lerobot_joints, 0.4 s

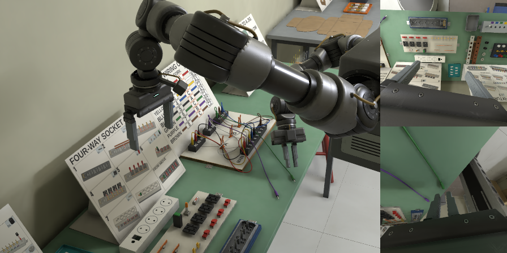R joints 66 31 -97 96 -61 14 17, 371 -111 50, -44 44 -78, -71 -71 0, 15. L joints 150 51 -143 103 -83 32 127, 450 471 429, 0 0 -100, 0 100 0, 110. Torso joints 799. Base. Camera -252 1170 998, 56 -67 -49, -78 -62 -5
{"right_j1.pos": 65.5, "right_j2.pos": 30.6, "right_j3.pos": -96.7, "right_j4.pos": 95.9, "right_j5.pos": -60.9, "right_j6.pos": 14.0, "right_j7.pos": 17.1, "right_grip.pos": 14, "left_j1.pos": 150.3, "left_j2.pos": 51.2, "left_j3.pos": -142.6, "left_j4.pos": 103.1, "left_j5.pos": -82.8, "left_j6.pos": 32.3, "left_j7.pos": 127.2, "left_grip.pos": 100, "t1.pos": 799.2, "forward.pos": 0.0, "left.pos": 0.0, "turn_left.pos": 0.0}

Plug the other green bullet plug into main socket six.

{"right_j1.pos": 62.7, "right_j2.pos": 27.9, "right_j3.pos": -98.3, "right_j4.pos": 90.5, "right_j5.pos": -59.4, "right_j6.pos": 14.8, "right_j7.pos": 12.3, "right_grip.pos": 14, "left_j1.pos": 150.3, "left_j2.pos": 51.2, "left_j3.pos": -142.6, "left_j4.pos": 103.0, "left_j5.pos": -82.8, "left_j6.pos": 32.3, "left_j7.pos": 127.2, "left_grip.pos": 100, "t1.pos": 799.3, "forward.pos": 0.0, "left.pos": 0.0, "turn_left.pos": 0.0}
